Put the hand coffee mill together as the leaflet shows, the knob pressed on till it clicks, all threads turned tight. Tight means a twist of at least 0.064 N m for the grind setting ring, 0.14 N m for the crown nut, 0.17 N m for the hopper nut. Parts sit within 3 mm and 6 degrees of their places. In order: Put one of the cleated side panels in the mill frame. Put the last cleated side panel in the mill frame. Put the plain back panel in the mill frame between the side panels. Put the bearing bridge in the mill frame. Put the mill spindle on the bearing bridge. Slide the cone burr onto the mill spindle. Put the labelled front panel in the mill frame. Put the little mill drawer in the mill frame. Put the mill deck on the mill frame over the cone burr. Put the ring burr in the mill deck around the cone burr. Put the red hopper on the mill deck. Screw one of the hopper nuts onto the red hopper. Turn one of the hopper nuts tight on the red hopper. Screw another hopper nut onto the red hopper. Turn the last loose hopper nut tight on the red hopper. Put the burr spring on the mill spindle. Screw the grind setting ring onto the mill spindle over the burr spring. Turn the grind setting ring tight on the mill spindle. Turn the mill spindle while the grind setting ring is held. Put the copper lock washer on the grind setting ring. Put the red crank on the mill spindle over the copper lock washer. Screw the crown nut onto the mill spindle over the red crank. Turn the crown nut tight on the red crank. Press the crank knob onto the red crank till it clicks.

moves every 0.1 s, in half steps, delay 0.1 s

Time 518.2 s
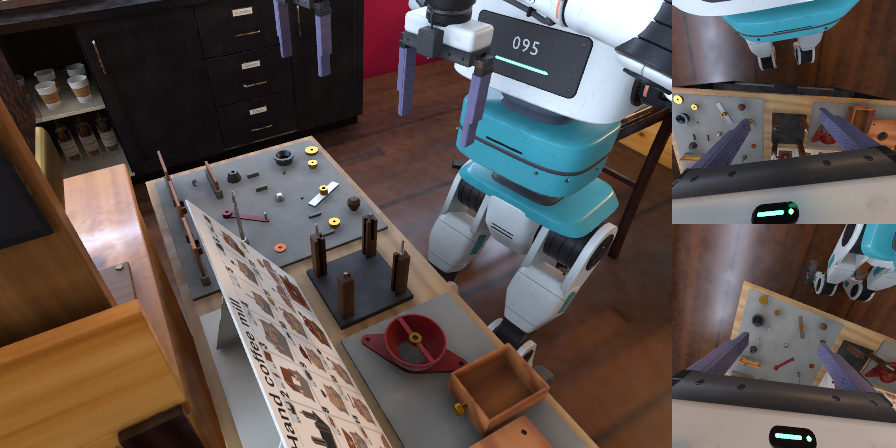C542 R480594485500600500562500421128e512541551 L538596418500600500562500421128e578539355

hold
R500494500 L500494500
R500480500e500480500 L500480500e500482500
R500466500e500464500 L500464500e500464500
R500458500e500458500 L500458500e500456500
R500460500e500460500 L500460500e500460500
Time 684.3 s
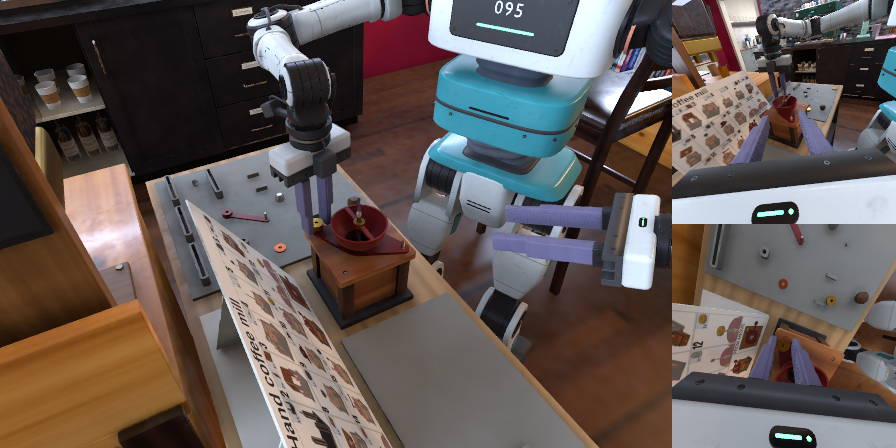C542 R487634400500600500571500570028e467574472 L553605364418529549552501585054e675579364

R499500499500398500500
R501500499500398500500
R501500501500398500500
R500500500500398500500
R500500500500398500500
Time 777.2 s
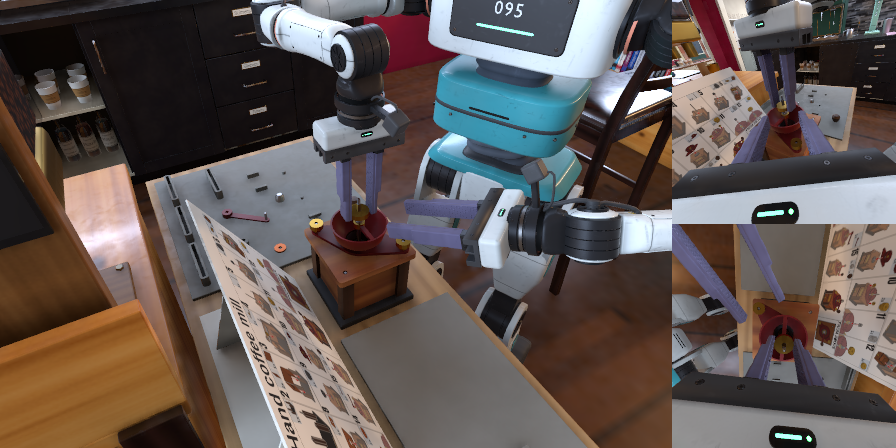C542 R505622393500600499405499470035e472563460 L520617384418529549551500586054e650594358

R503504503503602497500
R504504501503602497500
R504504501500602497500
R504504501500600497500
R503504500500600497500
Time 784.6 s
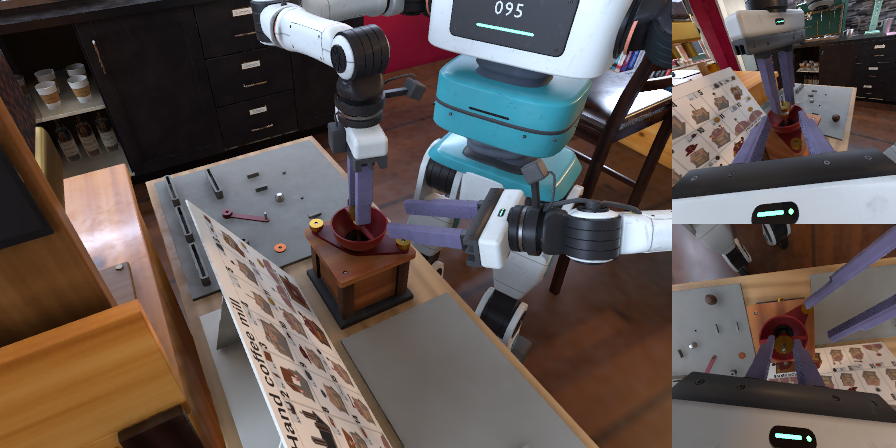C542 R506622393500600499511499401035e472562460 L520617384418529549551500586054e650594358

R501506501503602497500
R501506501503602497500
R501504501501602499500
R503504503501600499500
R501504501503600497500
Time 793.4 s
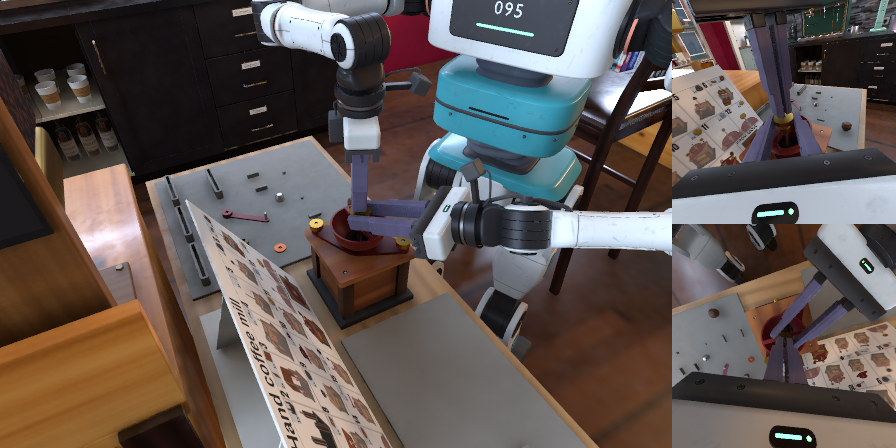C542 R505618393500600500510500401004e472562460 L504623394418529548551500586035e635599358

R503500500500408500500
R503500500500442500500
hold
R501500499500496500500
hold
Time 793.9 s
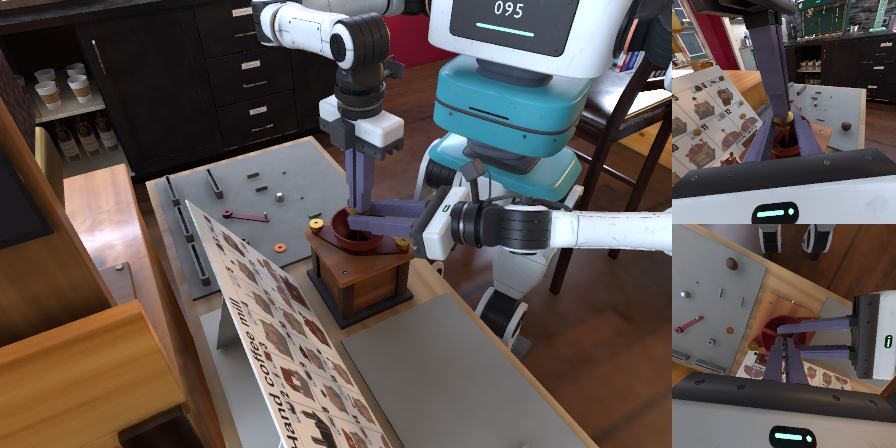C542 R506618393501600500567499426006e472562460 L504623394418529549551501586035e635599358

hold
hold
L500500500500502500516
hold
hold
hold
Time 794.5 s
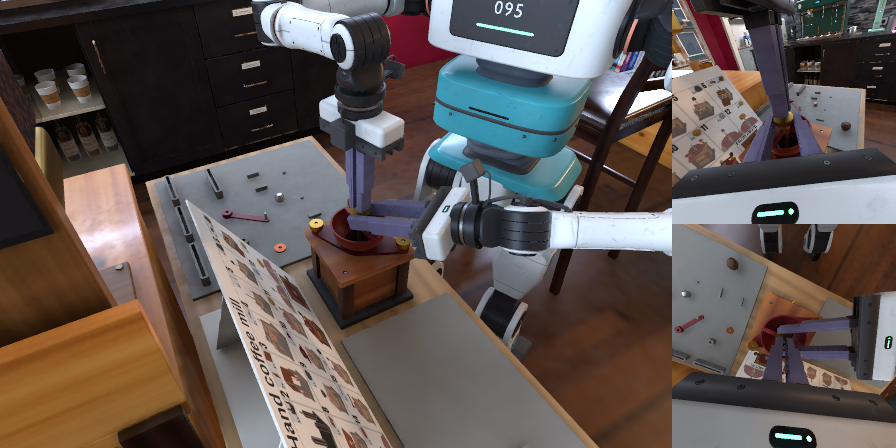C542 R506618393501600500567500426006e472562459 L504623394418529549551501586035e635599358

hold
hold
L506498497
L517494491
R500500500499522499500 L530490482
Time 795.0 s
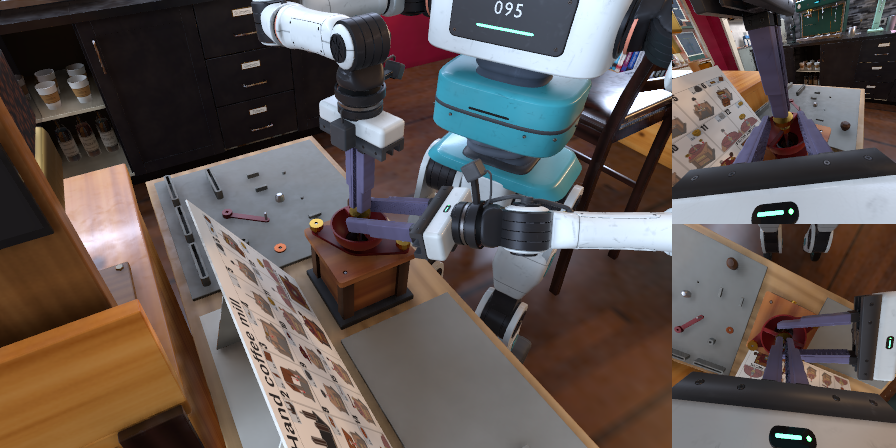C542 R506618393501600500567500426006e472562459 L505623394418529549552501586051e635599358

R500500500500560500500 L543484474
R500500500500586500500 L549482469
R500500500500594500500 L552482469
R500500500500594500500 L544484475
R500500500500594500500 L530488484
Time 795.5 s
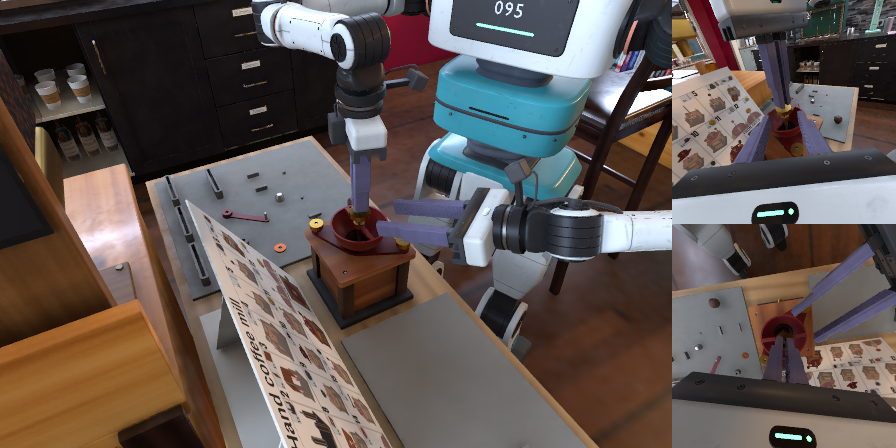C542 R506618393501600500507500400006e472562459 L518618386418530549551501586051e647596358

R500500500500594500500 L515494489
R500500500501594499500 L506498497
R500500500501594499500e499494501
R501500501500594500500 L500500500
R501500501500574500500
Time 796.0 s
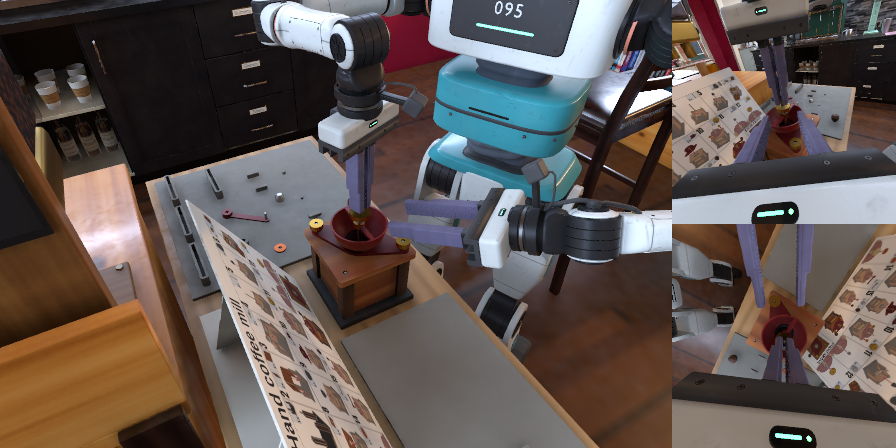C542 R506618393501600500426500432006e472562459 L521617384418529549552501586051e651595358

R500500500501534499500
R500500500501508499500
hold
hold
R501500501500500500510
R501500501500500500506
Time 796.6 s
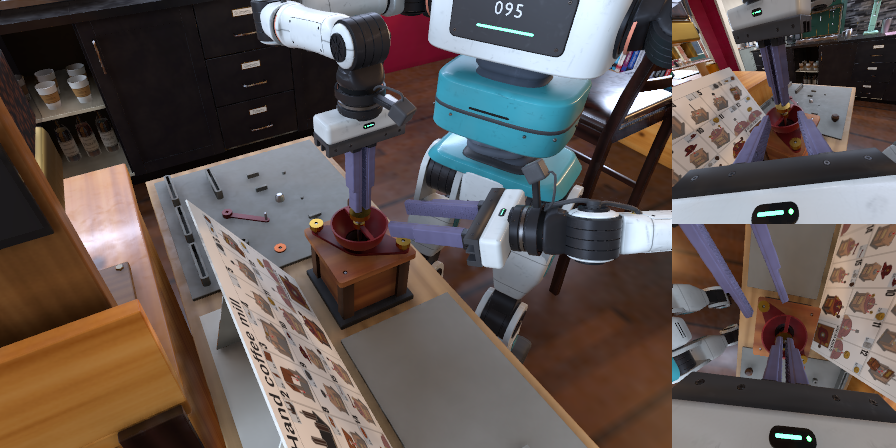C542 R506618393501600499412500452006e472562460 L521617384418529549552501586051e651595358

hold
hold
hold
hold
R499500499500524500500
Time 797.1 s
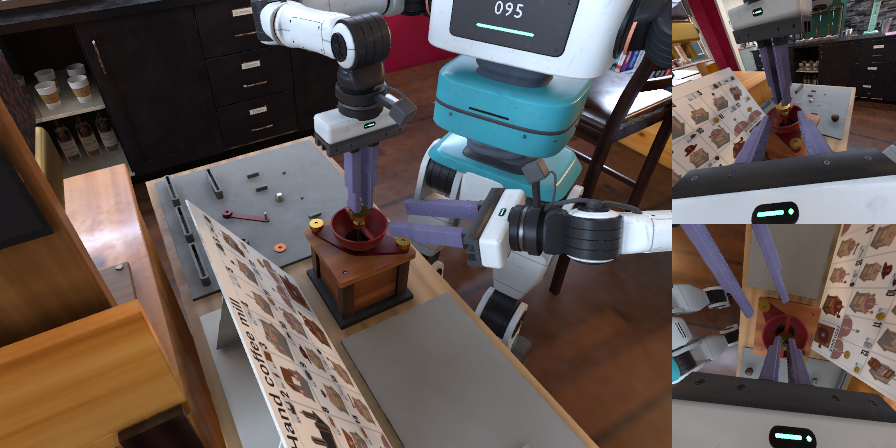C542 R506618393501600499412500452012e472562460 L521617384418529549552501586051e651595358

R500500500500564500500
R500500500501592499500
R500500500501602499500
R500500500500580500500
R500500500500538500500
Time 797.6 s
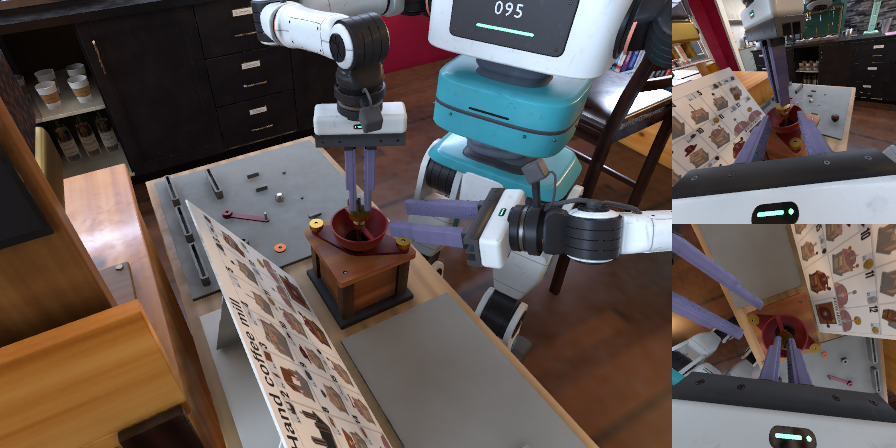C542 R506618393501600500401501512012e472562460 L521617384418529549552501586051e651595358

hold
hold
R500500500500498500488
hold
hold
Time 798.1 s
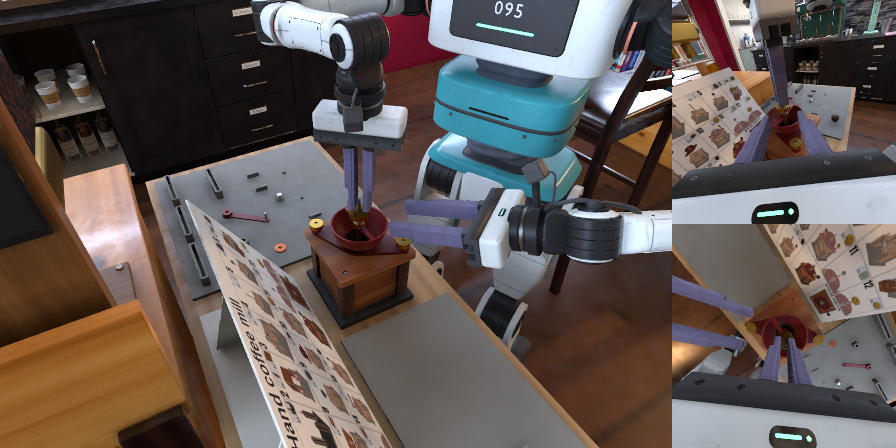C542 R506618393501600500404501529011e472562460 L521617384418529549552501586051e651595358

hold
hold
R500500500500500500500
R500500500500476500500
R500500500500436500500
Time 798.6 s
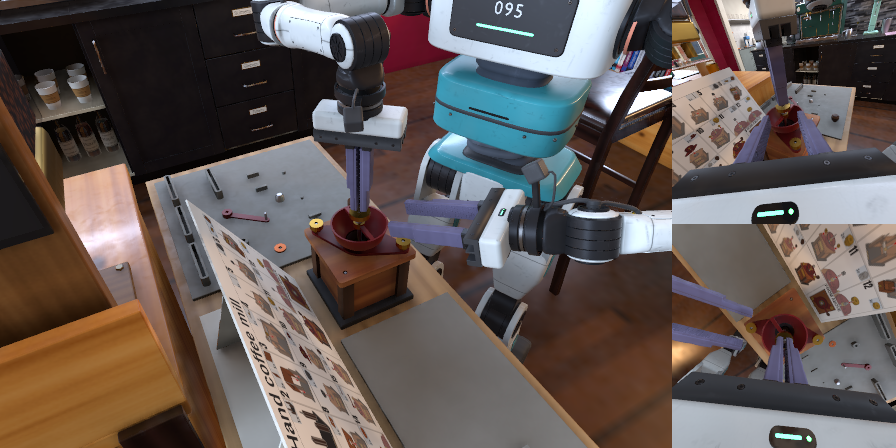C542 R506618393501600500403501526004e472562460 L521617384418529549552501586051e651595358

R500500500500408500500
R500500500500398500500
R501500499500420500500
R503500500499464499500
R503500500499492499500
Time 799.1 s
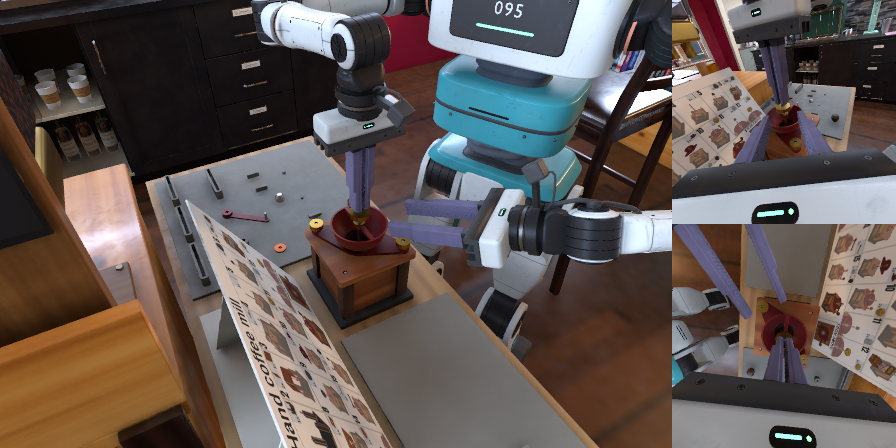C542 R506618393500600500412500453004e472562459 L521617384418529549552501586051e651595358

hold
hold
R501500499500500500510 L499500501506496500474
R501498499 L496500504511492497500
R500484500 L495502509517490494500
R499468501500500497500 L493502510521488492500
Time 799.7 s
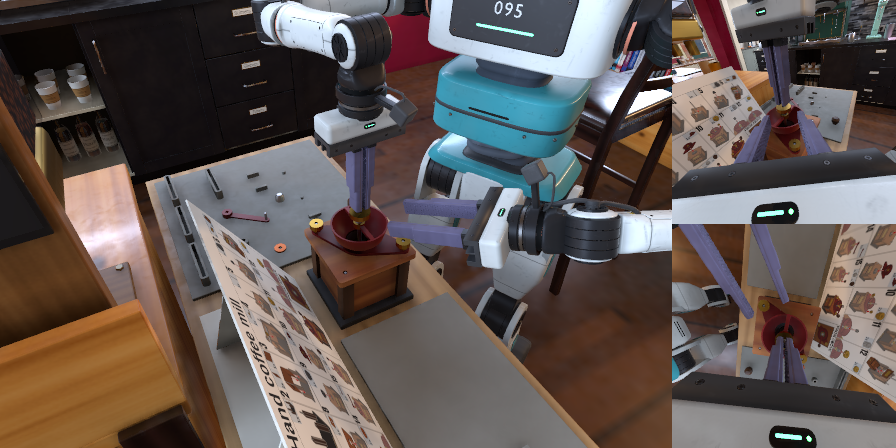C542 R506618393500600500412500452004e472562459 L520617385417528548549496587040e651595358

R488456508499492499500 L494502513524486492500
R474458517500484500538 L492500515525486493500
R456474528500474500500 L492500515525486493500
R445490534500466500500e475482548 L491502513525486493500
R441498538500464500500e474482555 L491502513525486493500
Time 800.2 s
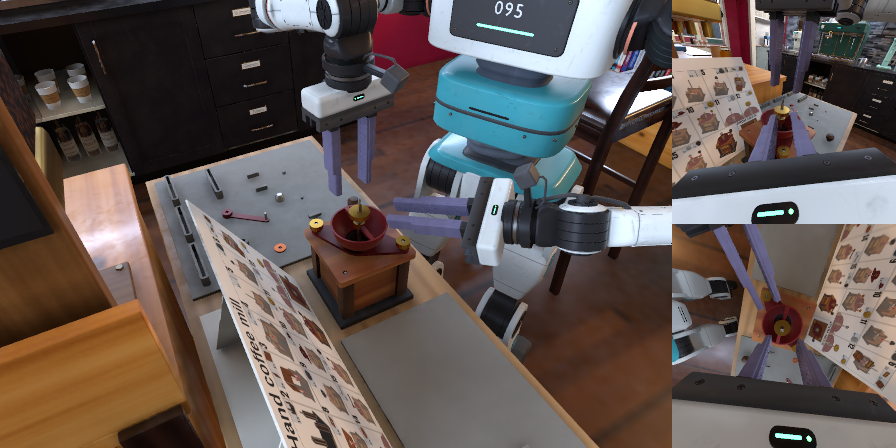C542 R500609396500600499419500442052e470558464 L518617388413524543537473589025e652595359

R441498538500464500500e478488551 L492500515527488494500
R441500538501462501500 L494500513527488494500
R441506538501462501500 L492502512527488494500
R442528537500464500500 L492500512527488494500
R444552535500466500500 L492502515527488494500
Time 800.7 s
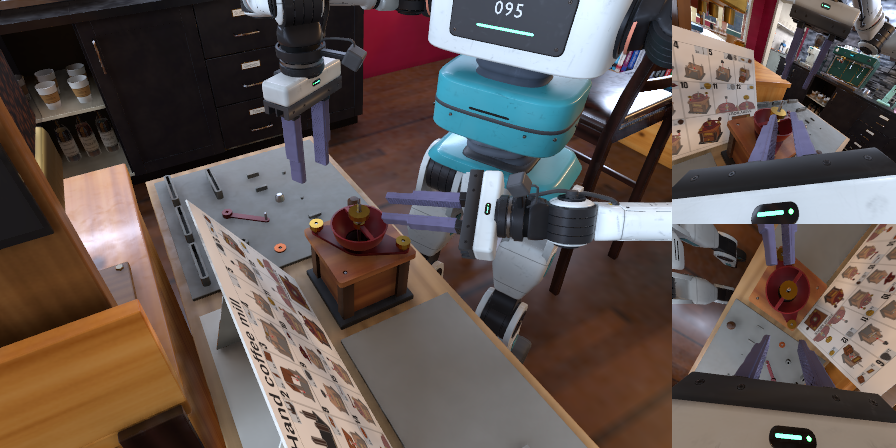C542 R484609407500600499444500417052e463556478 L516618392409519538524449583025e651596359

R449574532501468501500 L491502513527488494500
R456588528501472501500 L492500512528488496500
R464596522500478500500 L492500512528488496500
R470600518500482500500 L492502515527490497500
R475602515500484500500 L492500515527490497500
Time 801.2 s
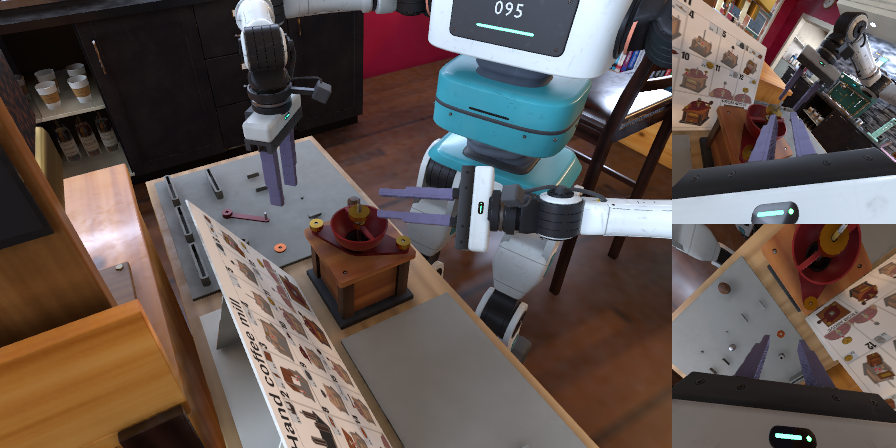C542 R471630415501600500470500405052e461565490 L514618395406514531512428568025e650596359

R481604512499488501500 L492502512528490496500
R483596509499490501500 L492500512527490497500
R486584509500492500500 L494502513528490499500
R492560503 L494502513528490499500
R497538500499498501500 L494500513528492499500
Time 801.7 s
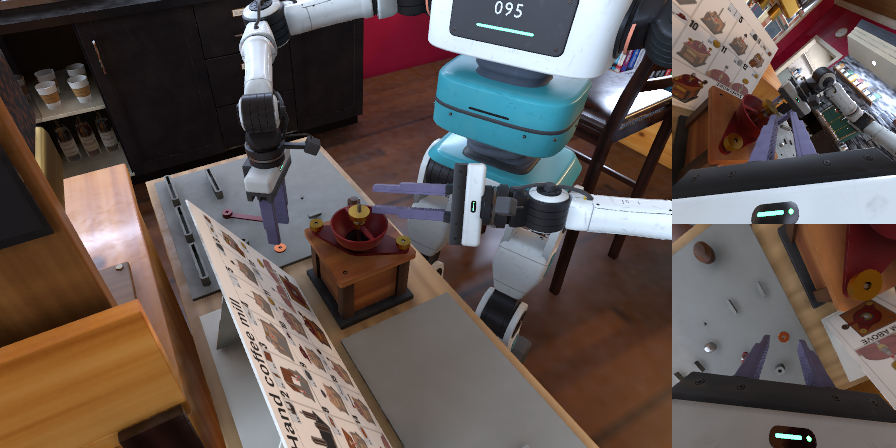C542 R465657419501600500481500402052e462576492 L512618399404509525504412547025e648602362

R500518500 L492500512528492499500
L492502512528492499500
R500500500 L492500515530492500500
L494500513528492501500
L492500512527492500500
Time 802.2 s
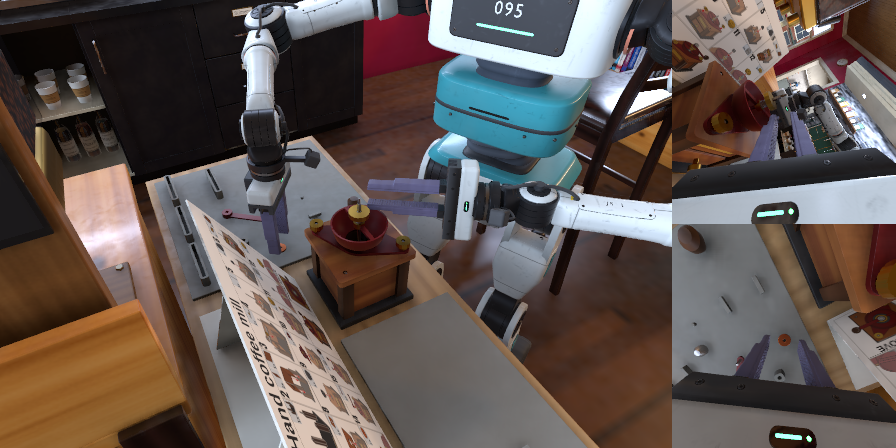C542 R465662419500600500482500402052e462578492 L509619403402504520501402521025e647610368

L493502510525492499500
L495502509520494499500
L497500506513496501500
hold
L500500503501500501500
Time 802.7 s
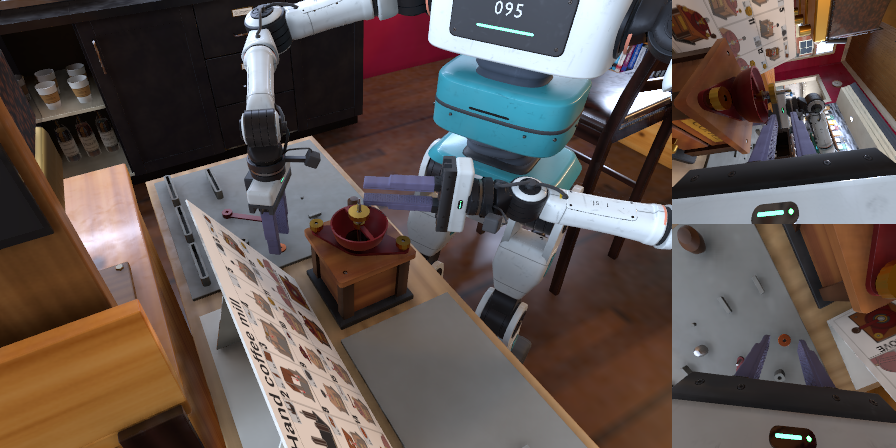C542 R465662419500600500482500402052e462578492 L508619405401500514500400501025e647617374

hold
hold
R500510500
R501520499
R501522499
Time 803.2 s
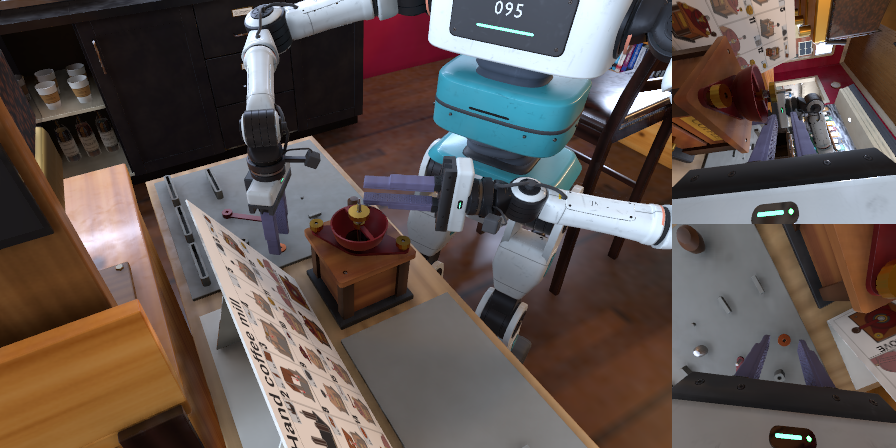C542 R465663419500600499482500402052e462578492 L508619405401500514500400500025e647618375

R500518500
R500510500
hold
hold
R500500500501500501460
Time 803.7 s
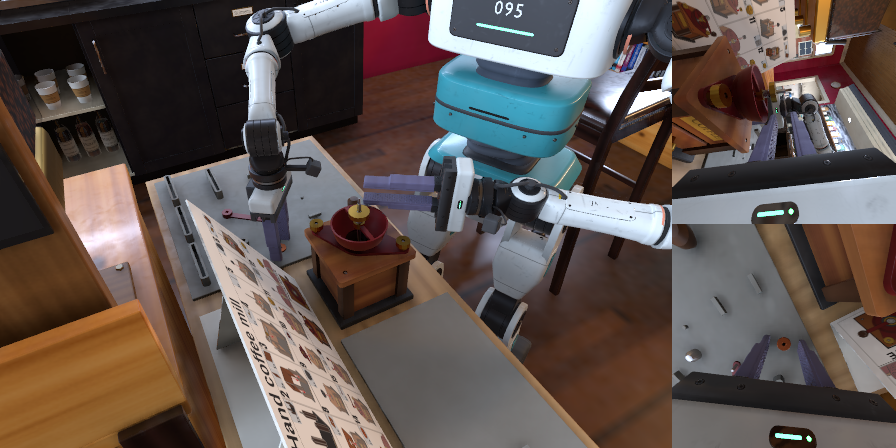C542 R465667418500600500482500402052e463580491 L508619405401500514500400500025e647618375

R500500500501500501460
R500500500500500500460
R500500500500500500460
R500500500500500500475
hold
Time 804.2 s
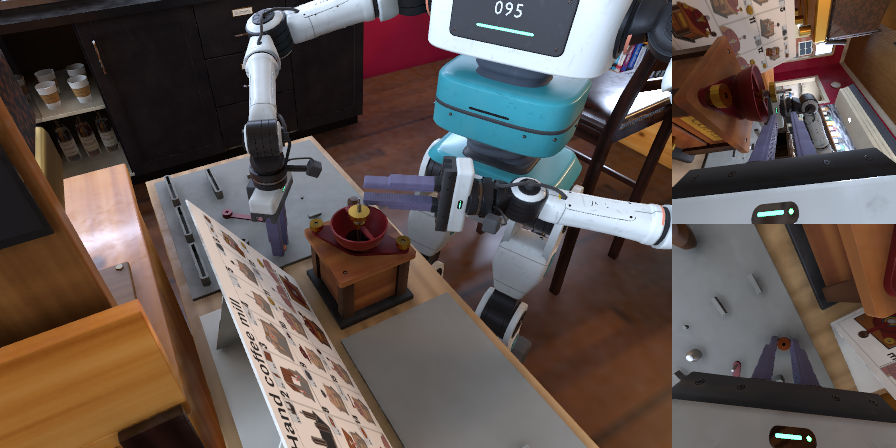C542 R465667419500600500482500402024e463580491 L508619405401500514500400500025e647618375

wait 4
R500484500
R500464500
R503438497500502500500
R507418495
R511404494501502499500
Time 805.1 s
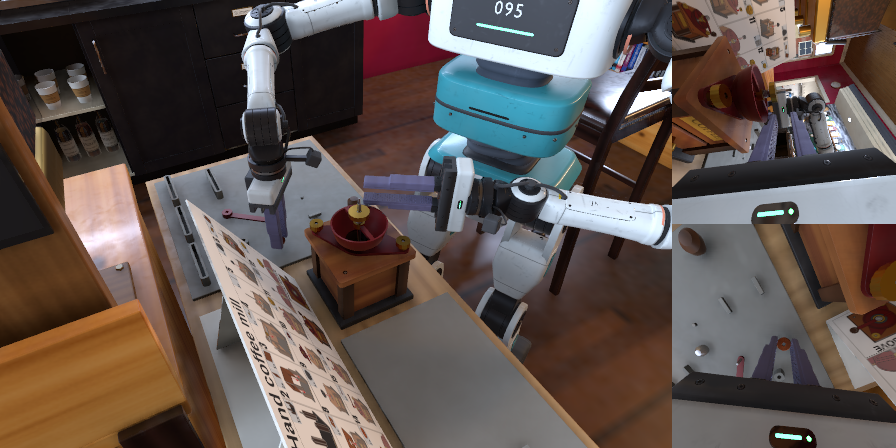C542 R465659418500600500482500402024e462577492 L508619405401500514500400500025e647618375

R515398492501504499500
R521400486501508499500
R533406479500510500500
R551420468500514500500
R566434457500520500500
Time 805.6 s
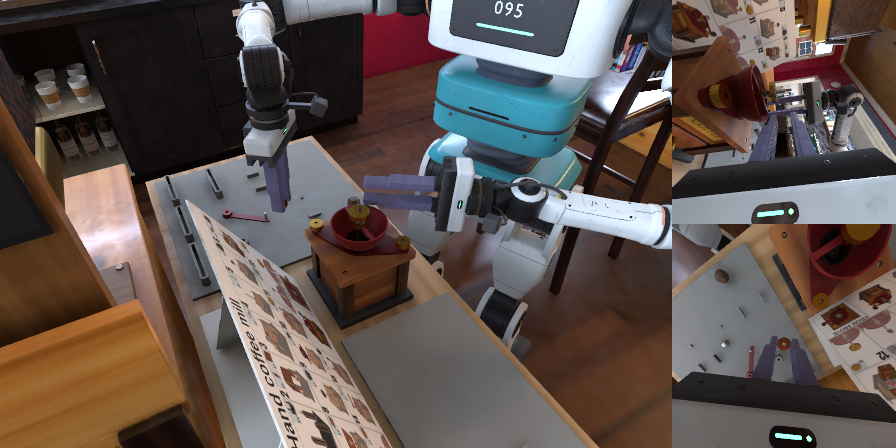C542 R471632415500600500476500403024e461567490 L508619405401500514500400500025e647618375

R576442452501524499500
R577446451501524499500
R577446451500524500500
R576446452500524500500
R571456454500522500500
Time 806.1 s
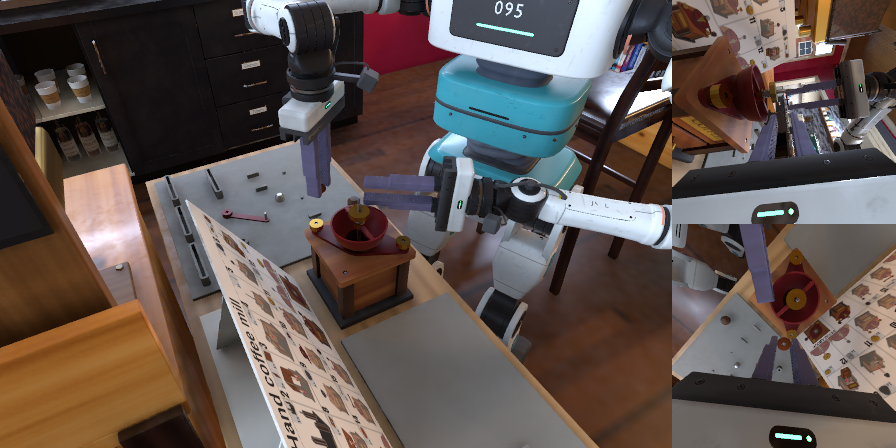C542 R491615402500600500456500410024e466561472 L508619405401500514500400500025e647618375

R566474457500520500500
R545496471500514500500
R522512485499506499500
R507512495499502499500
hold
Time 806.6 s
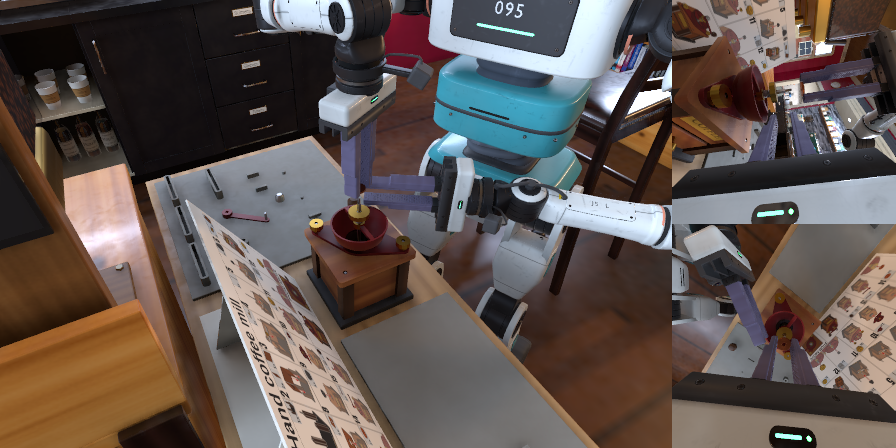C542 R505610393500600501442501418024e473557459 L508619405401500514500400500025e647618375

R500502500
hold
hold
hold
R501504499499496501500
R501508499499490501500
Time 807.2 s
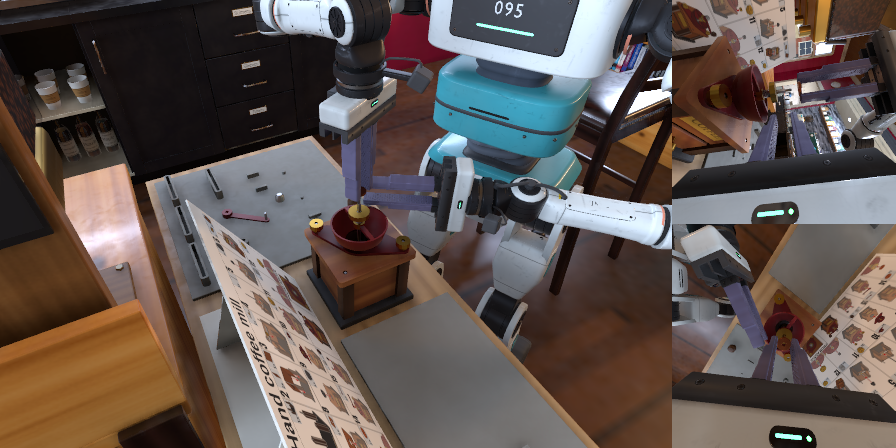C542 R505611393500600500442500418024e473558459 L508619405401500514500400500025e647618375

R501514499500490500500
R500516500
R500518500500498500500
R500520500
R500518500
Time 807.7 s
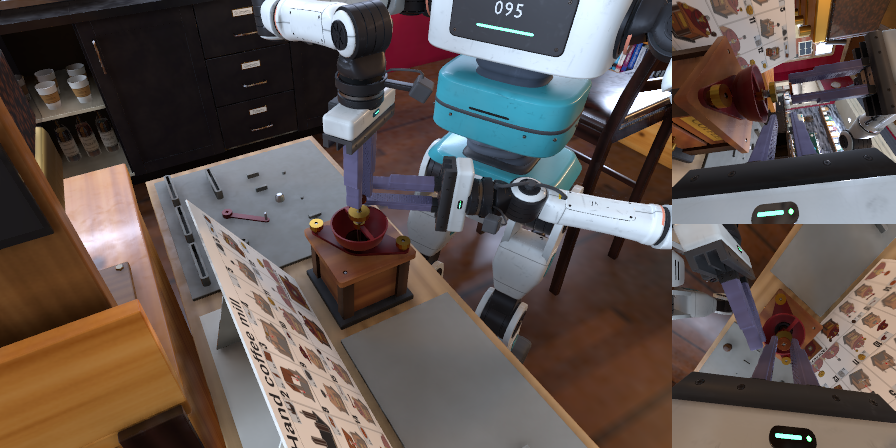C542 R506615393500600500447500415024e473560459 L508619405401500514500400500025e647618375

R500512500
R500506500
hold
hold
R500508500
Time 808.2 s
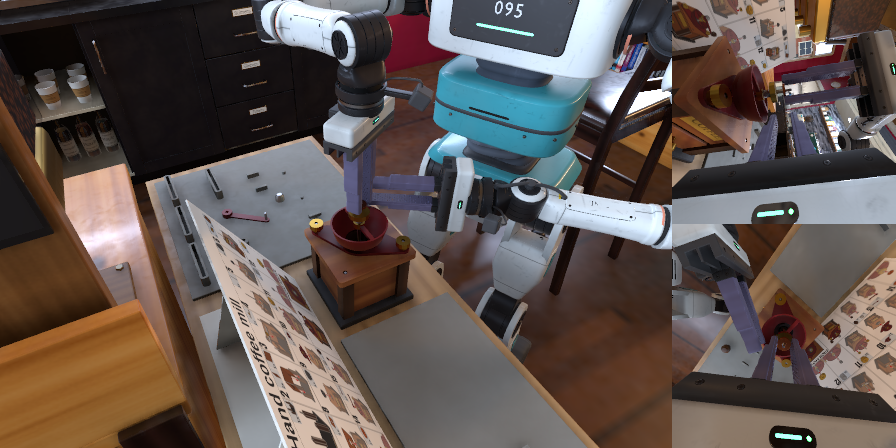C542 R506617393500600500447500415024e472561459 L508619405401500514500400500025e647618375

R500516500
R500516500
R500510500
R500506500
hold
